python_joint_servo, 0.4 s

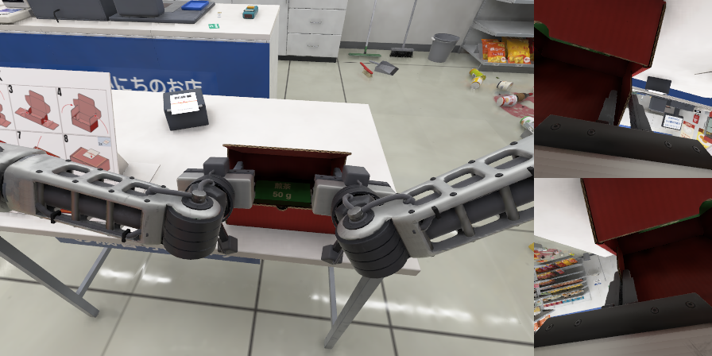R joints 97 24 -127 127 12 -90 126, 475 -92 927, 92 -1 -40, 2 100 3, 2. L joints 76 39 -106 129 1 -90 105, 474 114 926, 91 1 -41, -3 100 -4, 22. Torso joints 387. Base. Head 6 45. Camera 120 8 1262, 70 7 -71, 10 -99 0
right.servo_j([1.698, 0.427, -2.217, 2.208, 0.203, -1.565, 2.196])
right.gripper.move(0.002)
left.servo_j([1.335, 0.673, -1.851, 2.245, 0.009, -1.564, 1.834])
left.gripper.move(0.022)
torso.move(0.387)
base.move(0.000, 0.000, 0.000)
head.move(0.104, 0.787)

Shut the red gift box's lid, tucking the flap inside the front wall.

right.servo_j([1.699, 0.432, -2.216, 2.200, 0.220, -1.537, 2.187])
right.gripper.move(0.000)
left.servo_j([1.349, 0.713, -1.857, 2.383, 0.021, -1.637, 1.772])
head.move(0.103, 0.787)
